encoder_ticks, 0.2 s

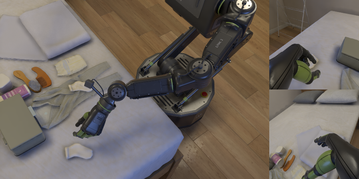R joints 84 68 -63 136 50 -102 148, 468 -286 297, 68 32 -66, 30 -94 -15, 96, tips 15 -12 123, 21 106 124, 4 106 125, -13 107 122, -28 104 102. L joints 76 21 -89 51 -142 43 -67, 762 163 76, 45 -44 -78, -70 -71 0, 10, tips 15 -29 124, 15 -65 125, 7 -44 74, -10 -40 66, -21 -39 60. Torso joints 209. Camera 912 620 1015, -38 -42 -82, -80 59 7
3004,2820,1333,3593,2621,888,3728,96,15,-12,123,21,106,124,4,106,125,-13,107,122,-28,104,102,2917,2286,1038,2632,437,2534,1288,10,15,-29,124,15,-65,125,7,-44,74,-10,-40,66,-21,-39,60,209

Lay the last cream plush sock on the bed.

3004,2820,1333,3593,2622,888,3728,96,15,-12,123,21,106,124,4,106,125,-13,107,122,-28,104,102,2901,2254,1042,2507,460,2469,1250,13,15,-27,124,15,-67,125,6,-44,74,-10,-40,67,-21,-39,60,209
